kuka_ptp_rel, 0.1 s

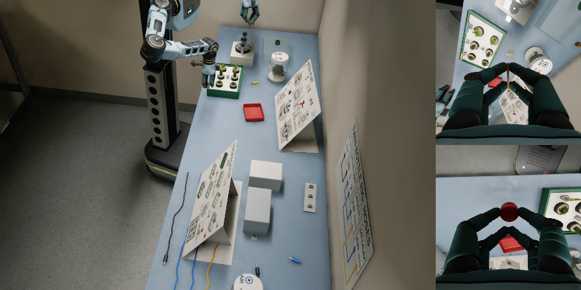R joints 78 73 -104 135 69 -75 -40, 320 -236 181, 0 0 -100, -25 97 0, 24, tips 19 -18 130, 19 22 131, -19 5 130, -19 -6 130. L joints 106 61 -96 132 97 -83 -65, 377 166 348, 11 -10 -99, 71 70 0, 0, tips 19 7 131, 19 -9 131, -19 -7 131, -19 8 131. Torso joints 880. Base. Camera 999 -1743 1425, -27 65 -71, 92 40 2

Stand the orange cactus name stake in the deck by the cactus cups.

R: PTP_REL {A1 -0.01, A2 0.08, A3 -0.01, A4 0.07, A5 -0.03, A6 0.01, A7 -0.01}
R: GRIP(9.0)
L: PTP_REL {A1 0.02, A2 -0.01, A3 0.02, A4 0.06, A5 0.01, A6 -0.01, A7 0.07}
SET_base({forward -1.3, left 5.0, turn_left 0.10})
